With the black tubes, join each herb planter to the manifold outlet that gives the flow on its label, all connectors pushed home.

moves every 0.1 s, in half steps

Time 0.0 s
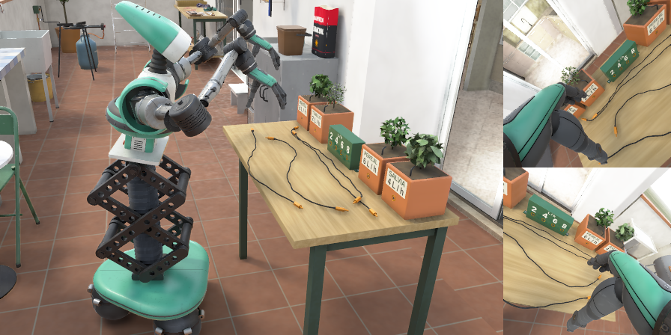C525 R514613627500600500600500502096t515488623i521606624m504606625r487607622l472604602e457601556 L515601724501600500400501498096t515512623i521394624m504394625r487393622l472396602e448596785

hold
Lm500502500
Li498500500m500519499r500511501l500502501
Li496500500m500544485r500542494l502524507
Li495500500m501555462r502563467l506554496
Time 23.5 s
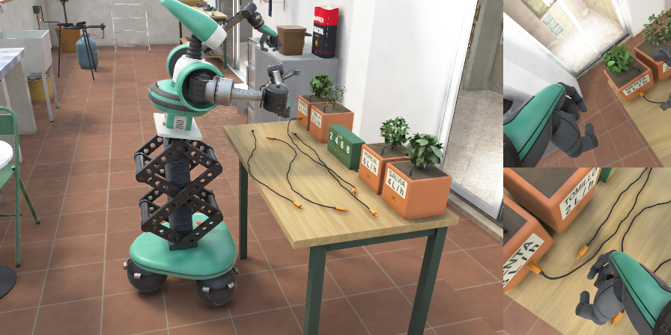C525 R542667769496582557538554425012t517527606i517566608m506544574r490540566l478539559e526623678 L526601811501600500403501475012t517472607i518434608m506456574r490460567l478461560e447595855

R513510483493464485500
R513510483493466485500
R513510483493464485500
R513512481493464485500
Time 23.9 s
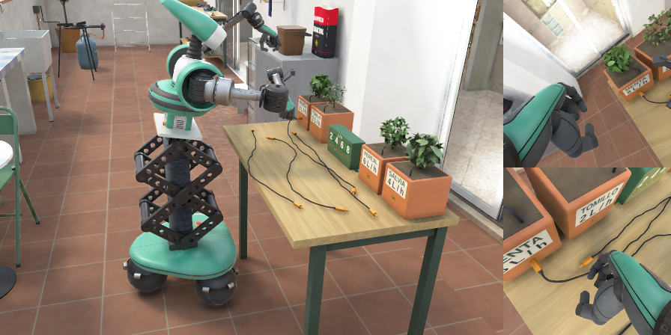C525 R545669765491586551562545435012t517527606i517566608m506544574r490540566l478539559e526621673 L526601811501600500403501475012t517472607i518434608m506456574r490460567l478461560e447595855

R513512483493464485500
R511512484493464485500
R513510483492464484500
R511510482492466484500
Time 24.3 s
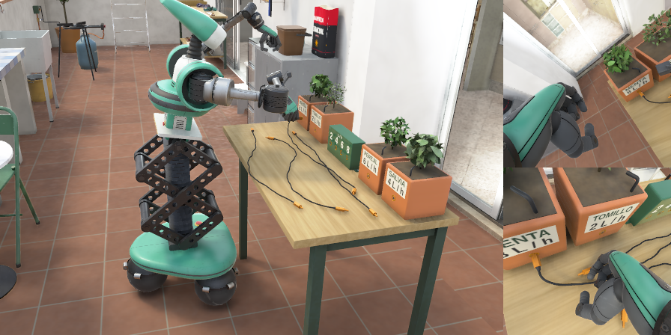C525 R548671761489589543581534452012t517527606i517566608m506544574r490540566l478539559e525620668 L526601811501600500403501475012t517472607i518434608m506456574r490460567l478461560e447595855

R513510481493466485500
R511512484493464485500
R511510484493464485500
R511510482493464485500
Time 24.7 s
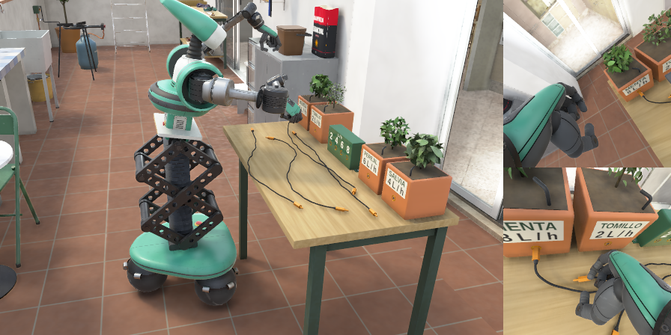C525 R550673757488593535594522474012t517527606i517566608m506544574r490540566l478539559e524620662 L526601811501600500403501475012t517472607i518434608m506456574r490460567l478461560e447595855

R511510482493464485500
R511512484493464485500
R513512483493466485500
R511510484493466485500
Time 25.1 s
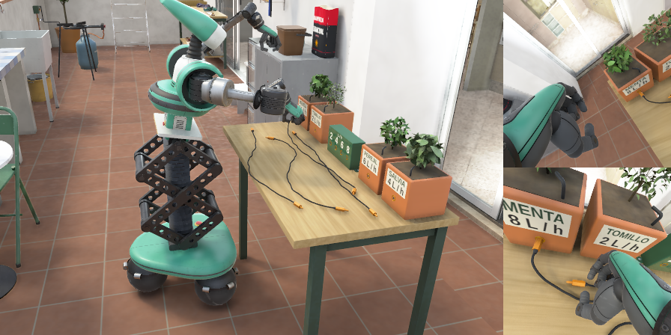C525 R553675753490596527599511498012t517528606i517566608m506544574r490540566l478539559e522619656 L526601811501600500403501475012t517472607i518434608m506456574r490460567l478461560e447595855

R509510482495466485500
R510512484495466485500
R508518487494472489500
R507524489495478491500
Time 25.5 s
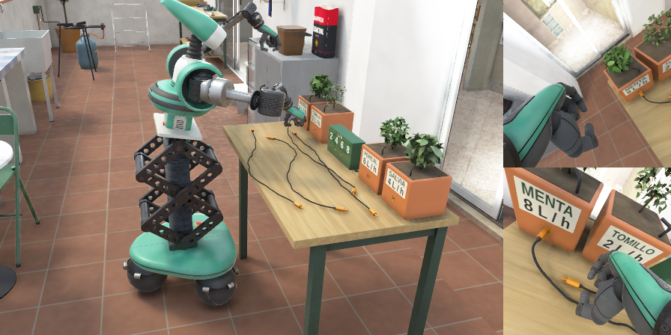C525 R555678750494598521598502520012t517528606i517566608m506544574r490540566l478539559e520619650 L526601811501600500403501475012t517472607i518434608m506456574r490460567l478461560e447595855

R504532492498486494500
R501536496
R499526498
hold
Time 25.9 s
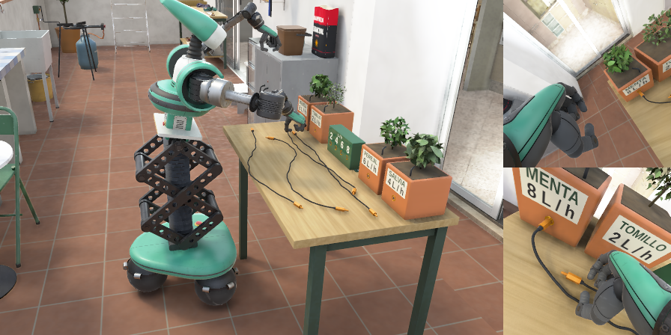C525 R555684749495598520597500524012t517528606i517566608m506544574r490540566l478539559e520622649 L526601811501600500403501475012t517472607i518434608m506456574r490460567l478461560e447595855

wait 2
R501502502
R504506505
R506508506499500498500
R506508506
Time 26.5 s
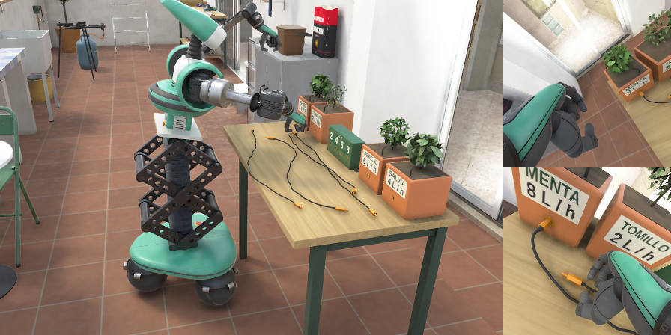C525 R556685750495598520597500524012t517528606i517566608m506544574r490540566l478539559e520622650 L526601811501600500403501475012t517472607i518434608m506456574r490460567l478461560e447595855

R506508506
R506508506
R506510504
R503512501500498500500
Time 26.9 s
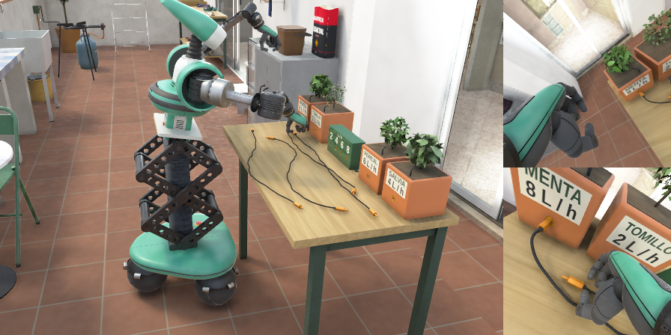C525 R557686751495598520597500524012t517528606i517566608m506544574r490540566l478539559e521623652 L526601811501600500403501475012t517472607i518434608m506456574r490460567l478461560e447595855

R500512500
R499512498
R498512501
R500512500
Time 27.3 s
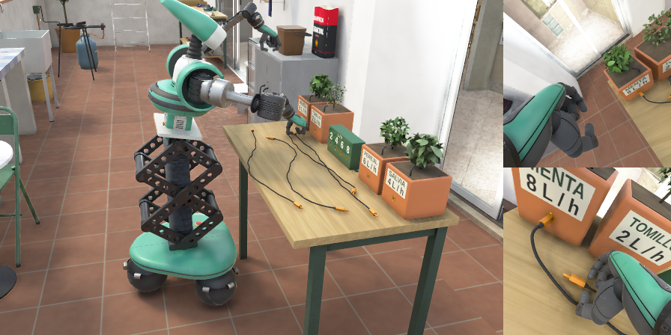C525 R557689751495598520597500525012t517528606i517566608m506544574r490540566l478539559e520624652 L526601811501600500403501475012t517472607i518434608m506456574r490460567l478461560e447595855

R500512500
R499514498
R500514500
R500502500
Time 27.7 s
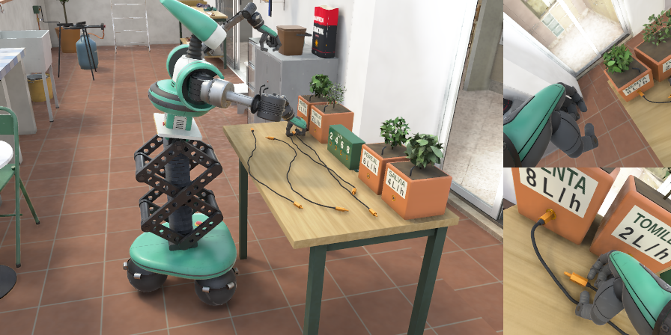C525 R557690751495598520597500525012t518527606i517566608m506544574r490540566l478539559e520625652 L526601811501600500403501475012t517472607i518434608m506456574r490460567l478461560e447595855

hold
hold
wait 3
Rt499500501i500499500
Rt500504501i501495500
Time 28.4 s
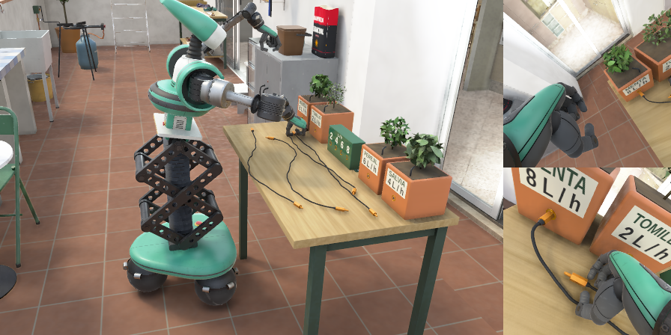C525 R557690751495598520597500525012t518527606i517566608m506544574r490540566l478539559e520625652 L526601811501600500403501475012t517472607i518434608m506456574r490460567l478461560e447595855

R500504500t500504500
Rt500505500i501495500
Ri500495500
Ri500495500
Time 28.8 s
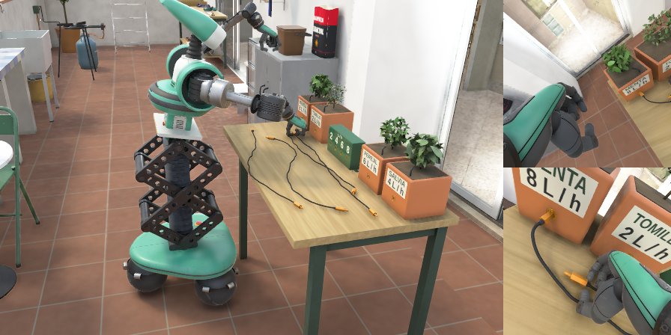C525 R557690751495598520597500525006t518531607i518560608m506544574r490540566l478539559e520625652 L526601811501600500403501475012t517472607i518434608m506456574r490460567l478461560e447595855

Rt500503500i501495500
Rt500504500i501495500
Ri501495500
Rt500504498i500495498
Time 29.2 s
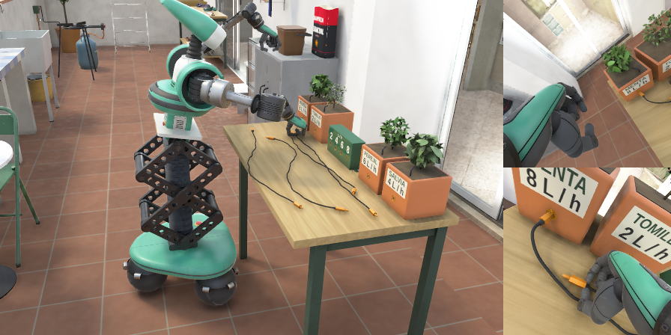C525 R557690751495598520597500525001t518533607i519555609m506544574r490540566l478539559e520625652 L526601811501600500403501475012t517472607i518434608m506456574r490460567l478461560e447595855

Rt501513492i502487491m500500497r500500497l501500498
R500502500500502500500t502522486i504480484
R499480498500506500500m500500497r500500497l501500497
R499456498500512500500t502516491i503485490m500500497r500500497
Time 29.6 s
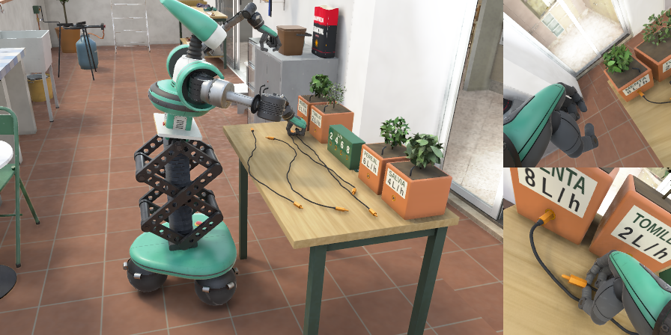C525 R557689751495598520597500523000t517536605i520552607m506544571r490540563l479539557e521624652 L526601811501600500403501475012t517472607i518434608m506456574r490460567l478461560e447595855

R497442497500522500500t502512494i502489493m500500497r500500497l500500498
R492442494500530500500t502510496i502490495m500500497r500500497l500500498
R488460489500536500500t501511494i502489493m500500497r500500497l500500498
R485480488498538501500t502514492i503486491m500500497l500501498
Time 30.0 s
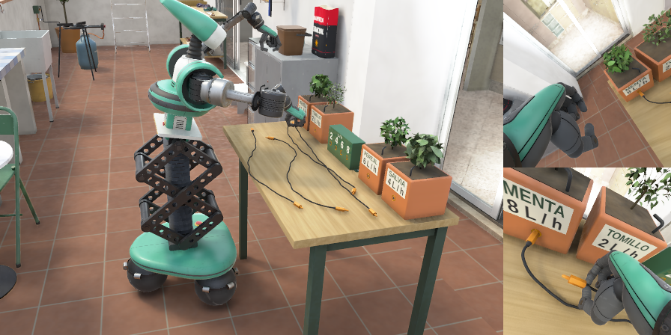C525 R556678749499598521600500503000t517536606i519553608m507544568r490540560l479540554e521621653 L526601811501600500403501475012t517472607i518434608m506456574r490460567l478461560e447595855

R483494487498540501500t503517490i504484489m500500497r500501497l500501498
R483498487497540499500t503519489i504482488m500500497l500501498
R484498484497540499500t503521487i504481486
R484498484500538500500t504523485i505479484m500501498r500501499l500501499
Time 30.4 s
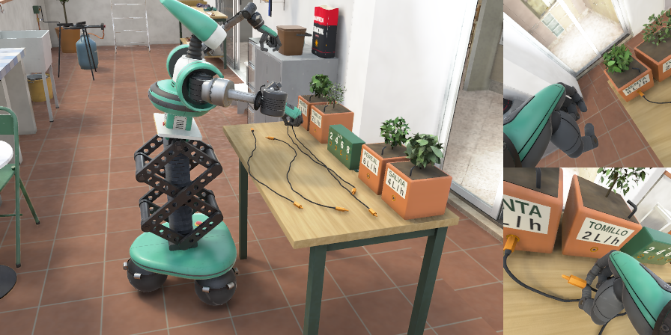C525 R553677746506598519597500474000t517536606i519552608m507544564r490541557l478541552e523621658 L526601811501600500403501475012t517472607i518434608m506456574r490460567l478461560e447595855

R482498485500538500500l500501499
R482498485498540501500t503521486i504480485r500501499
R483498487498540501500t503518489i504484488r499501499e508496531
R485500486498538501500t503520488i504482487e509480533
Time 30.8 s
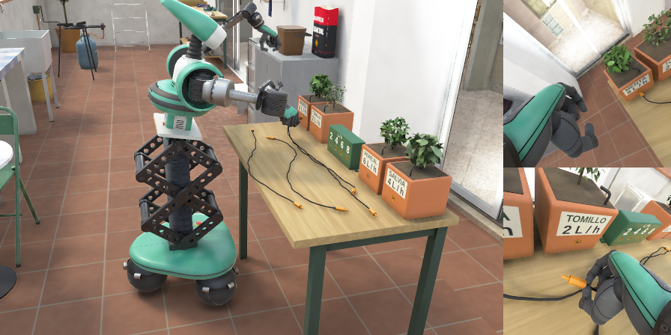C525 R550676743511598517585500448000t517536606i519552608m507545563r490542556l478542551e524622663 L526601811501600500403501475012t517472607i518434608m506456574r490460567l478461560e447595855

R485498486498538501500t502516491i503485490m500501499r500501499e510468530
R485498486498540501500t502512494i503488493r500501499l500501499e508462531
R485498486500540500500t502514493i503487492l500500499e506462530
R485496486500538500500t503516491i504485490e504460526
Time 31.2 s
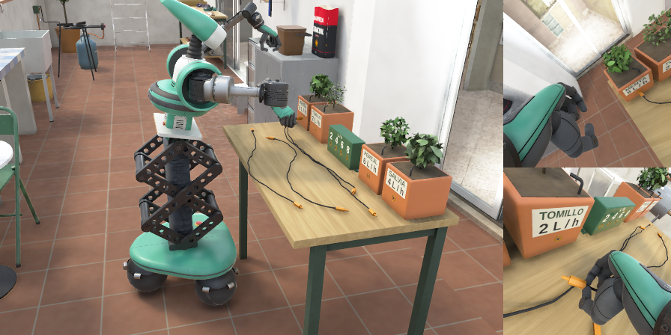C525 R547675740515598514567500426000t517536606i519552608m507546562r490543555l478542550e526615669 L526601811501600500403501475012t517472607i518434608m506456574r490460567l478461560e447595855

R482498485499538503500i503485490r500501500e503462528
R484496484498540501500t502513493i503488492e501462529
R485496486498540501500t502516491i503486490l501500501e500460525
R485498486498540501500t502515492e499464528
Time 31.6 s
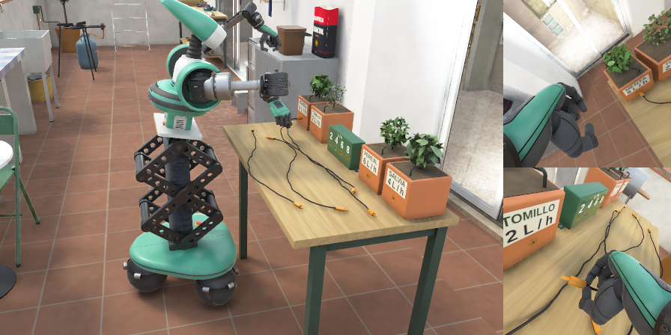C525 R543674737518598508544500410000t517536606i519552608m507546562r490543555l478542550e526607675 L526601811501600500403501475012t517472607i518434608m506456574r490460567l478461560e447595855

R485498486500540500500t502513493i503488492e496460527
R485498486500538500500m500499500e494458521
R492508488499536503500e495470523
R502520493499532503500t503516491i503486490e497484522
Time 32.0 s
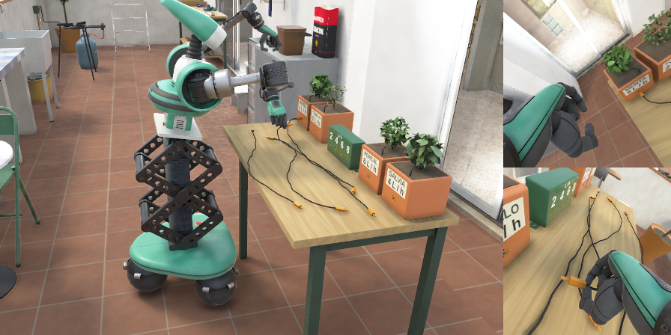C525 R541675734519598503517500401000t517536606i519552608m507545562r490544556l478542551e525599680 L526601811501600500403501475012t517472607i518434608m506456574r490460567l478461560e447595855

R524532503500520500500t502512494i502489493e499496528
R543538509500508500500e501512529
R550528511e501512523
R544512511t503515492i502486491m500500501e501510515
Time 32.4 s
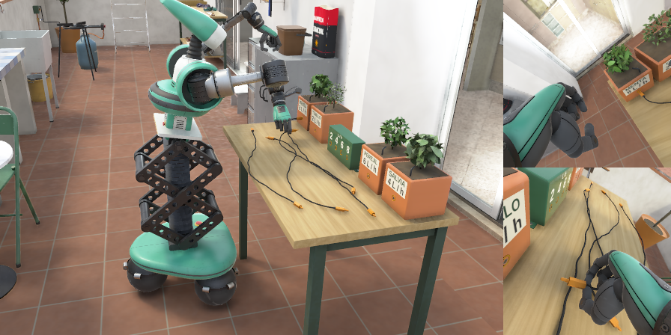C525 R548681735519598501508499400000t516536606i520552608m507545562r490544556l478542551e525600685 L526601811501600500403501475012t517472607i518434608m506456574r490460567l478461560e447595855

R525502506t503517491i502484489e500504506
Rt503513493i502488492
Rt502512494
hold
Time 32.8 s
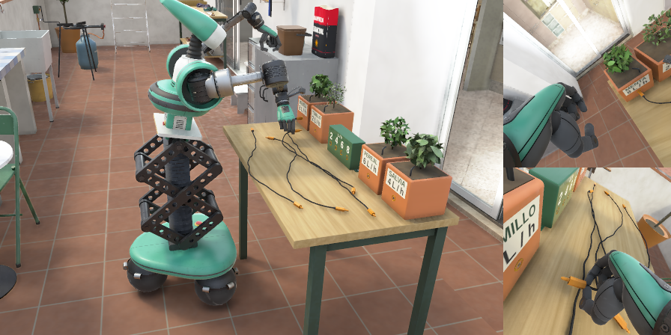C525 R551681736519598501508499400000t516536606i519552608m507545563r490544556l478542551e525601686 L526601811501600500403501475012t517472607i518434608m506456574r490460567l478461560e447595855

R503502501
R514502504501500502500
R527504506
R539504508501502502500
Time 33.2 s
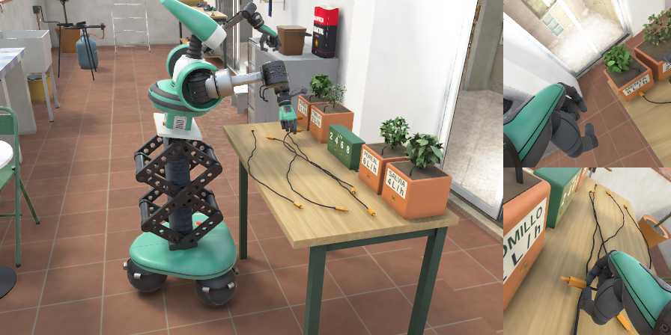C525 R554681736518598501508500400000t516536606i519552608m507545563r490544556l478542551e525601687 L526601811501600500403501475012t517472607i518434608m506456574r490460567l478461560e447595855

R544504511499502503500
R539504510
R530502509
R518502503
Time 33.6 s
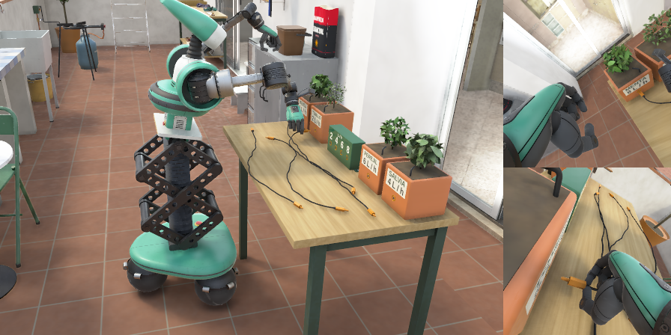C525 R562682738517599500507499400000t516536606i519552608m507545563r490544556l478542551e525604691 L526601811501600500403501475012t517472607i518434608m506456574r490460567l478461560e447595855

R506500500
hold
hold
R503502501
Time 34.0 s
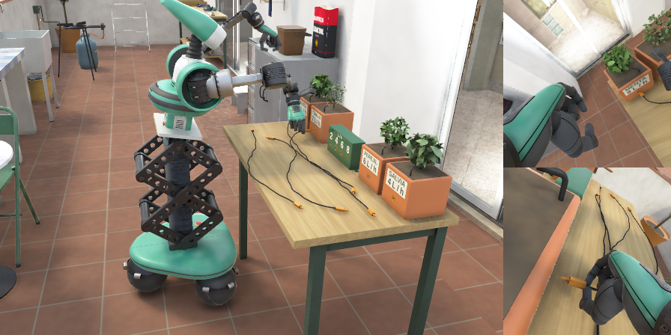C525 R563682738517599501507499400000t516536606i519552608m507545563r490544556l478542551e525604691 L526601811501600500403501475012t517472607i518434608m506456574r490460567l478461560e447595855

R508500504
R512500504
R514500504
R514502504
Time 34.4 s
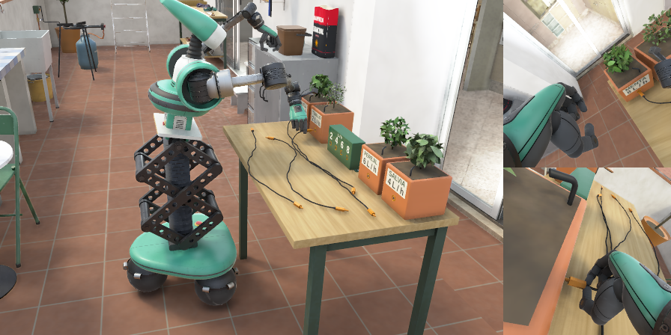C525 R566682739517599500507499400000t516536606i519552608m507545563r490544556l478542551e525604693 L526601811501600500403501475012t517472607i518434608m506456574r490460567l478461560e447595855

R514502504
R511502503
R509500501
R506500500
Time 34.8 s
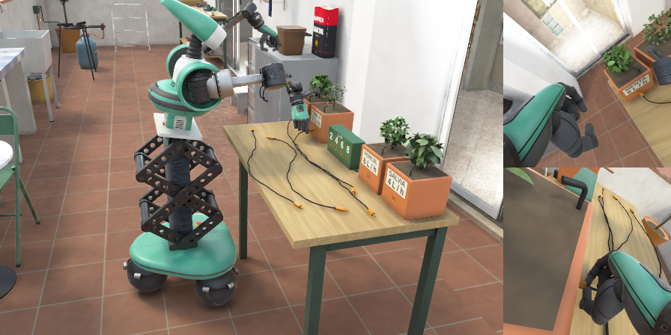C525 R568682740517599500507499400000t516536606i519552608m507545563r490544556l478542551e525605694 L526601811501600500403501475012t517472607i518434608m506456574r490460567l478461560e447595855

hold
hold
R501502502
hold
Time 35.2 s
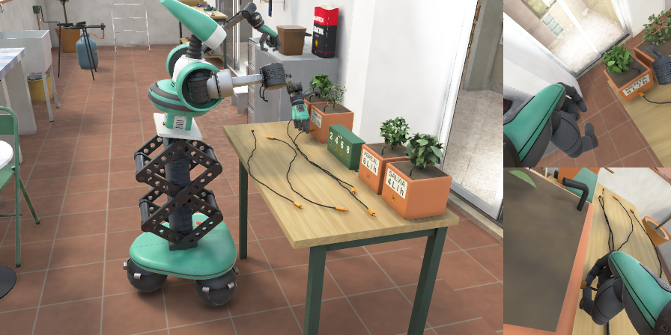C525 R568682740517598501507499400000t516536606i519552608m507545563r490544556l478542551e525605694 L526601811501600500403501475012t517472607i518434608m506456574r490460567l478461560e447595855

hold
R504500501t503513493
R507500502t503516491i503485490
R509500503t504518490i504483488
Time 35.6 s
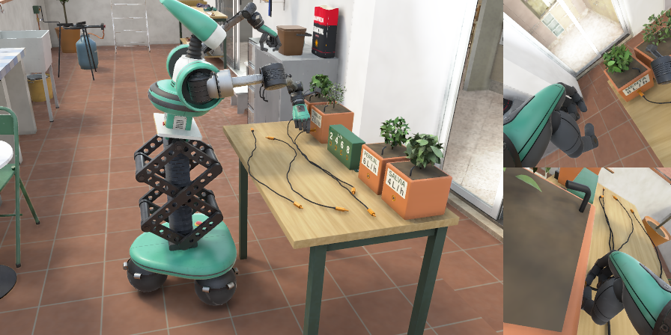C525 R569681740517598501507499400000t516536606i519552608m507545563r490544556l478542551e525605695 L526601811501600500403501475012t517472607i518434608m506456574r490460567l478461560e447595855

R509502503t503514492i503487491m500500499
R511500503i503486491
R511500503t504516491i504484489
R511502503t504519489i504482487
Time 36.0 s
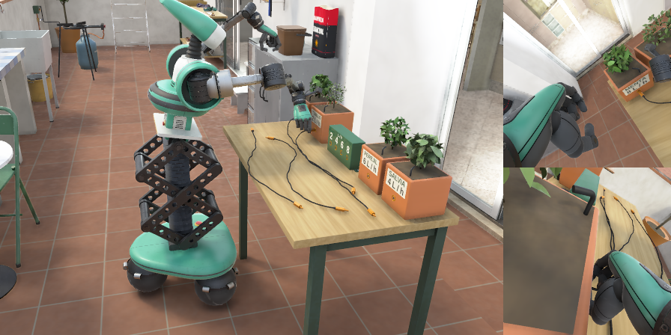C525 R570681741517599500507499400000t516536606i519552608m507545562r490544556l478542551e525606696 L526601811501600500403501475012t517472607i518434608m506456574r490460567l478461560e447595855

R511502503t505521487i505481485m500500501
Rt505523485i505479483
Ri505478482
hold
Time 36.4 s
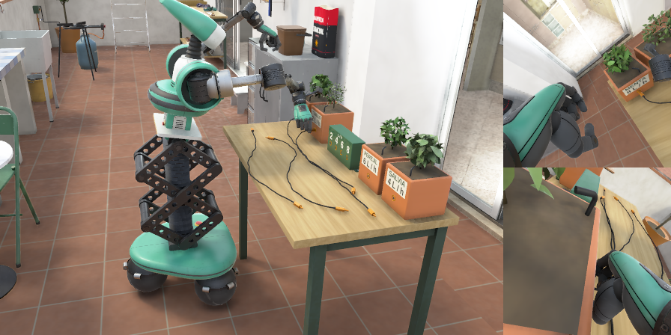C525 R571681741517598500507499400000t515537606i519552608m507545563r490544556l478542551e525606696 L526601811501600500403501475012t517472607i518434608m506456574r490460567l478461560e447595855

hold
hold
hold
hold
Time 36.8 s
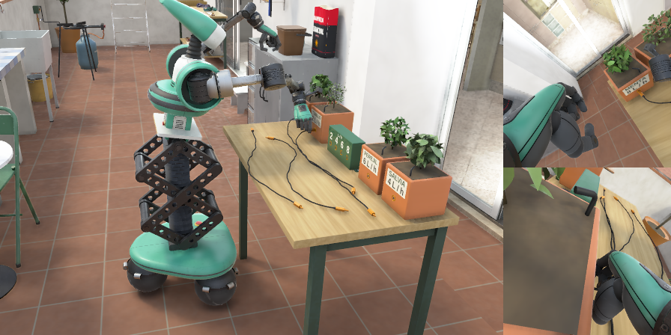C525 R571681741517598500507499400000t515537606i519552608m507545563r490544556l478542551e525606696 L526601811501600500403501475012t517472607i518434608m506456574r490460567l478461560e447595855

R511502503
R514502504
hold
hold
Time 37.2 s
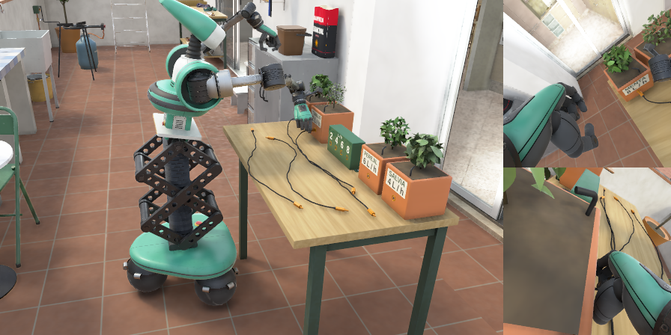C525 R571681741517598500507499400000t515537606i519553608m507545563r490544556l478542551e524606696 L526601811501600500403501475012t517472607i518434608m506456574r490460567l478461560e447595855

R507502502
R503502501
R498502501
R494502502
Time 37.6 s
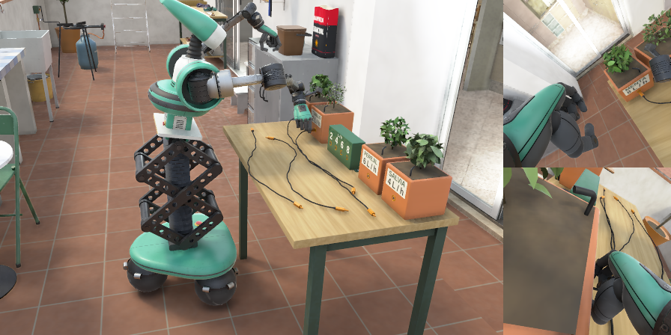C525 R571681741518598501507499400000t515537606i519552608m507545563r490544556l478542551e525606696 L526601811501600500403501475012t517472607i518434608m506456574r490460567l478461560e447595855

hold
R496502501
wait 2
Rt504520487i504481485m500500501r500499501l500500501
Rt503510495i502493493m500499505r500498503l500500503
Rt502497500i499508498m500499509r500499505l500499505
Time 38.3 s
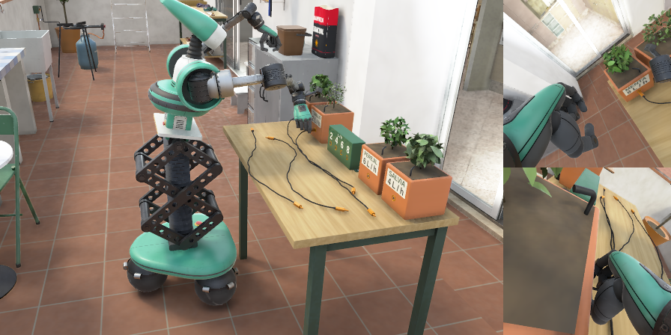C525 R570681741517598501507499400000t516537606i520553608m507544564r490543557l478542552e525606695 L526601811501600500403501475012t517472607i518434608m506456574r490460567l478461560e447595855

Rt501491501i498513499m500501507r500498505l501498504
Rt500489502i496513500m500500506l500499503
Rt500491501i497508501r500500502
Rt500497500i499502501r500500502l500500502
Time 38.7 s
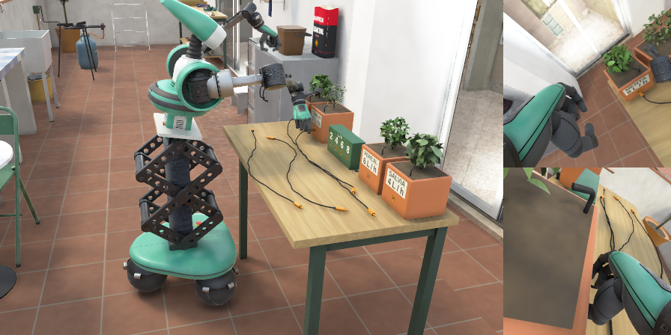C525 R570681741517598501507499400013t517527607i517567607m507544573r490541562l478540556e525606695 L526601811501600500403501475012t517472607i518434608m506456574r490460567l478461560e447595855

Rt500501499r500500502
Ri500499500r500500502
Rt500501500r500500502l500500501
R498492501
R494476500
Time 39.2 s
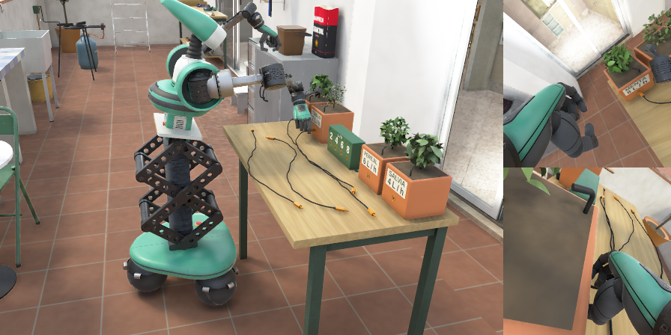C525 R570681741517598500507499400012t517528606i517566608m507544574r490541565l478540558e525605695 L526601811501600500403501475012t517472607i518434608m506456574r490460567l478461560e447595855

R482458497r500499501l501499501
R466446492
R447444486
R433450482e493446465
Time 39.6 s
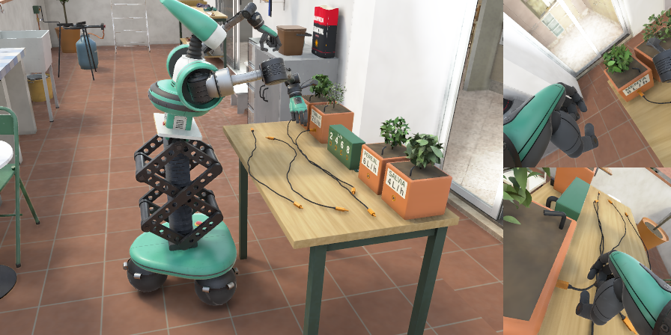C525 R563670739518598501507499400012t517528606i517566608m507544574r490540566l479539559e524598690 L526601811501600500403501475012t517472607i518434608m506456574r490460567l478461560e447595855

R427460482e488442470
R431466483e486448477 Le500500500
R449476485e487460487
R474490492
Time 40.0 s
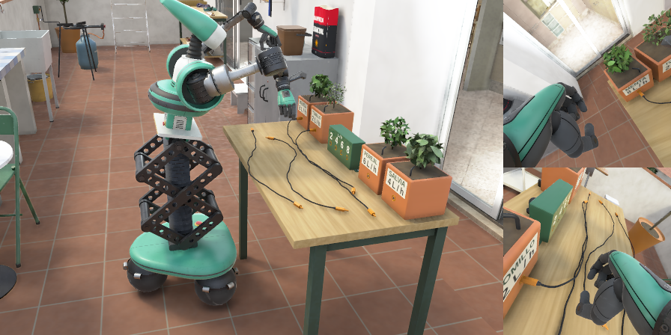C525 R550663736518598501508500400012t517528606i517566608m507544574r490540566l479539559e522588685 L526601811501600500403501475012t517472607i518434608m506456574r490460567l478461560e447595855

hold
hold
hold
hold
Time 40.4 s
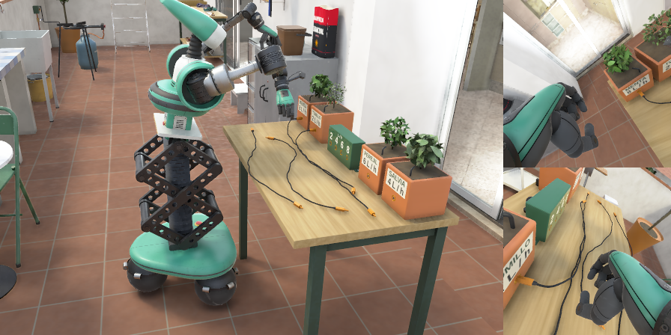C525 R549663736517598501507499400012t517528606i517566608m507544574r490540566l479539559e522587685 L526601811501600500403501475012t517472607i518434608m506456574r490460567l478461560e447595855

hold
B500497500
B500492500
B500486500
